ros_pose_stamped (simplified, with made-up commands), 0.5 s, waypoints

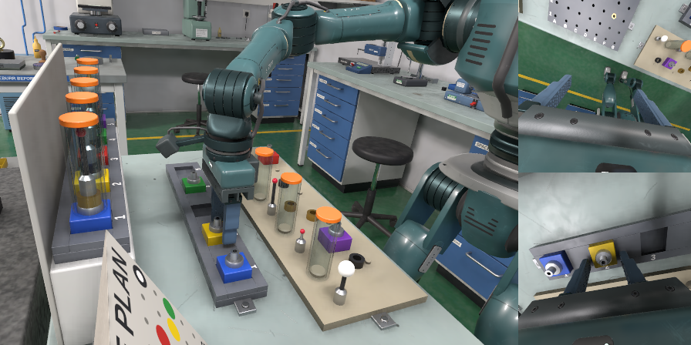R 573 -128 892, 1 0 -100, -15 -99 0, 52. L 371 250 1159, 0 0 -100, 0 -100 0, 110. Base. Camera 794 304 1213, -49 -76 -42, -86 51 8
right_pose: {position: {x: 0.5729, y: -0.1276, z: 0.8922}, orientation: {x: 0.997, y: -0.077, z: 0.004, w: 0.000}}
right_gripper: {position: 0.0523}
left_pose: {position: {x: 0.3707, y: 0.2504, z: 1.1588}, orientation: {x: 1.000, y: 0.000, z: 0.000, w: 0.000}}
left_gripper: {position: 0.1100}
base: {forward: 0.0000, left: 0.0000, turn_left: 0.000}

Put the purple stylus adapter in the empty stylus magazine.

right_pose: {position: {x: 0.4990, y: -0.0869, z: 0.9890}, orientation: {x: 0.996, y: -0.090, z: -0.001, w: -0.002}}
right_gripper: {position: 0.0493}
left_pose: {position: {x: 0.3705, y: 0.2505, z: 1.1589}, orientation: {x: 1.000, y: 0.000, z: 0.000, w: 0.000}}
